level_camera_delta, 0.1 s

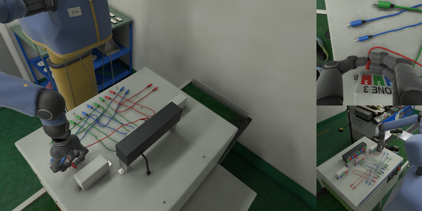R -284 853 414, -1 100 0, 66 1 75, 3, tips 0 -16 159, 15 8 161, -15 11 160. Base. Camera 887, 7 74 67, 100 -9 0

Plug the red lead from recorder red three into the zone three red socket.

R505513494499500499497t500504498i500496498m500496498 B500500500
